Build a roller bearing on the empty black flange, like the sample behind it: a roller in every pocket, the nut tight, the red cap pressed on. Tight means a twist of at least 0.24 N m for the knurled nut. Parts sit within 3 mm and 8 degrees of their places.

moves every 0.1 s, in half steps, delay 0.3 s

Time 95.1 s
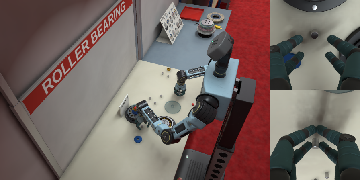C546 R571869583503599511404500526000t518495630i519509630m481515631r481487631e644798583 L494866504500600500594500535043t519530631i519470631m481470631r481530631e535803439

Ri500496499
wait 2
R502500499
R502504499
R502508499
R501508497
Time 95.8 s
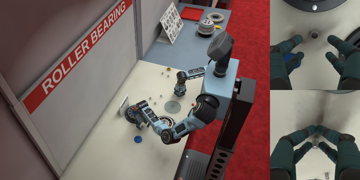C546 R571870583503599512404500526000t518495630i519508630m481515631r481487631e644798583 L494866504500600500594500535043t519530631i519470631m481470631r481530631e535803439

R501506497
hold
hold
hold
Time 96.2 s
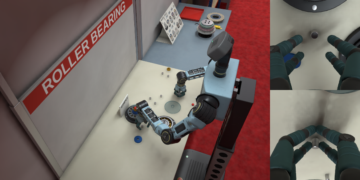C546 R571871583503599512404500526000t518495630i519508630m481515631r481487631e643799583 L494865504500600500594500535043t519530631i519470631m481470631r481530631e535803439

Ri500497499
Rt500496501i500503500m500499499r500500499
Rt500484502i500513501m500507500r500492500
Rt500477501i500519500m500513500r500486500
Rt500481500i500517500m500513500r500487500
